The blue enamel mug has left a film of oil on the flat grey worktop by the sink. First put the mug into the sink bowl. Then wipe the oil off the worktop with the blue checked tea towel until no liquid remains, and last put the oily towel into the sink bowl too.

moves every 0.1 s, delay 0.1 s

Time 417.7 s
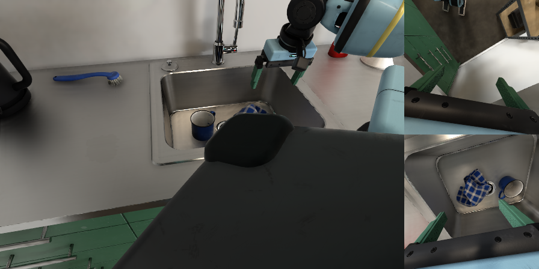C547 R551589380496598520402499481110e615540321 L388545203500600500443500418110e419494133

hold
hold
hold
hold
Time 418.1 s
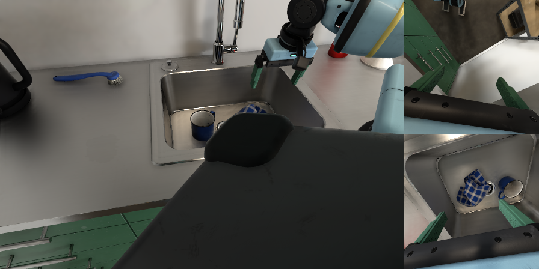C547 R551589380496598520402499481110e615541322 L388545204500600500443500418110e419494134

hold
hold
hold
hold
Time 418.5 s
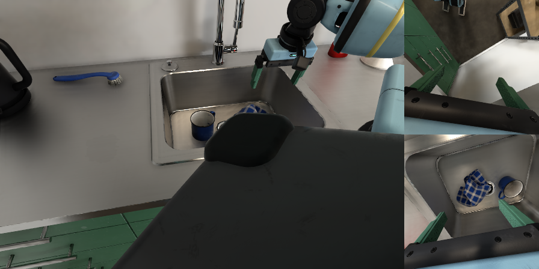C547 R551589380496598520402499481110e615541322 L388545204500600500443500418110e419494134

hold
hold
hold
hold
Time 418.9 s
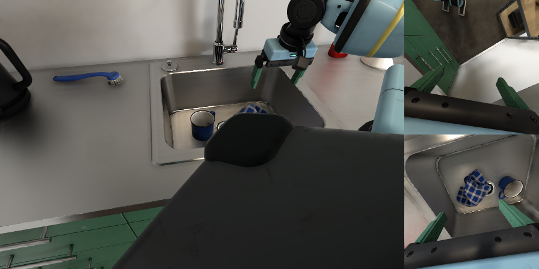C547 R551589380496598520402499481110e615541322 L388545204500600500443500418110e419494134

hold
hold
hold
hold
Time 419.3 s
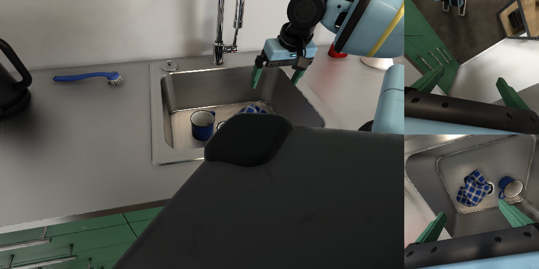C547 R551589380496598520402499481110e615541322 L388545204500600500443500418110e419494134

done
